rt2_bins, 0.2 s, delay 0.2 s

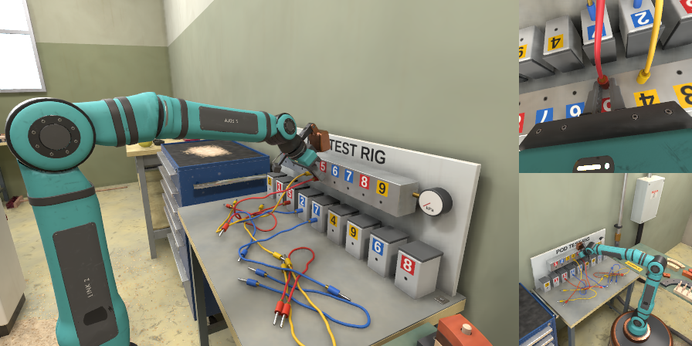R 725 -102 196, 62 -24 -75, 36 93 0, 14. Camera -60 -607 479, 68 68 -28, 70 -71 -2

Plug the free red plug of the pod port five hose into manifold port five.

0 127 128 128 128 128 128 254
